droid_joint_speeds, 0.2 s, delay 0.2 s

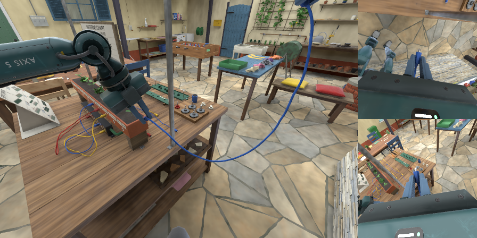R joints 151 59 -100 110 89 -75 50, 463 -243 614, 88 11 -46, 10 -99 -4, 13. L joints 111 43 -94 105 -71 74 -81, 462 100 339, 15 -34 -93, 58 -73 37, 13. Torso joints 484. Base. Head 0 35. Camera 117 0 578, 82 0 -58, 0 -100 0

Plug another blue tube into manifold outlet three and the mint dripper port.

[-0.03, 0.20, -0.14, 0.28, 0.30, -0.40, 0.04, 1.00, 0.41, 0.54, 0.11, 0.37, -0.17, 0.55, -0.90, 1.00, -0.009, 0.000, 0.000, 0.00, 0.00, 0.00]
